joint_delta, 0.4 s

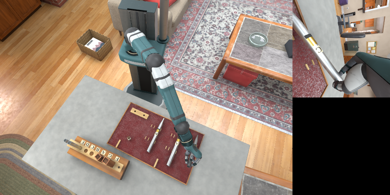R joints -38 66 57 4 -53, 705 488 97, 63 -12 -77, 21 98 2, 7, tips 15 31 124, 16 62 126, 7 44 63. Torso joints 700. Base. Camera 861 331 1154, -42 -15 -89, -24 97 -5

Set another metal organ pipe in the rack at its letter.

R491416671263428493t501510497i501491497m500500500 B500500500
